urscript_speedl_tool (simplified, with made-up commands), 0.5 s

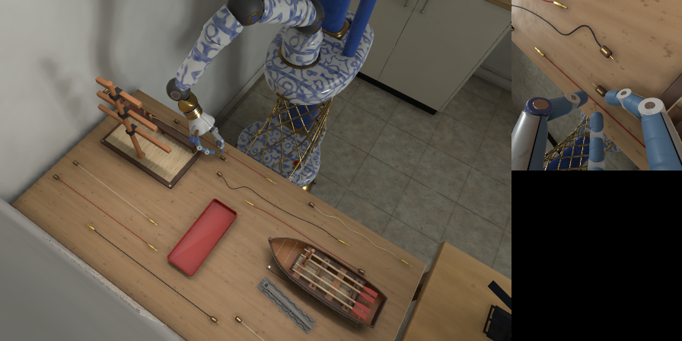R -76 1096 668, 46 82 -33, -67 57 48, 26, tips 0 -21 146, 18 10 146, -18 11 147. Base. Camera 1152, 5 88 47, 100 -6 0

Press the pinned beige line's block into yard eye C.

speedl(in_tool([-0.002, 0.008, 0.076, 0.00, 0.01, 0.02]), a=5)
rq_move(208)
set_thumb([0.000, 0.000, 0.000])
set_index([0.000, 0.000, 0.000])
set_middle([0.000, 0.000, 0.000])
set_base([0.000, 0.000, 0.000])
